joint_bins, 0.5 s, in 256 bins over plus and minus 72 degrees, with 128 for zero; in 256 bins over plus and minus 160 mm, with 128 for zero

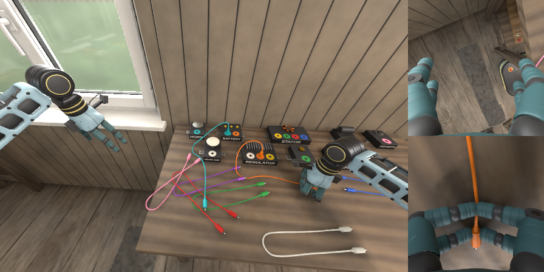R joints 45 67 -53 101 74 -86 51, 457 -348 -10, 1 3 -100, 93 -38 0, 0, tips 19 -4 107, 19 6 107, -19 11 106, -19 -11 106. L joints 65 70 -47 100 84 -100 95, 489 378 162, 16 -6 -98, -35 -94 0, 112, tips 19 66 131, 19 -66 131, -19 -66 131, -19 66 131. Torso joints 642. Base. Camera 135 8 528, 73 6 -68, 8 -100 0

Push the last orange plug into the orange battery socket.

133 132 133 134 132 121 133 0 128 128 129 128 128 129 128 128 128 128 128 128 128 129 128 129 128 128 128 255 128 128 128 128 128 128 128 128 128 128 128 128 128 128 128 128
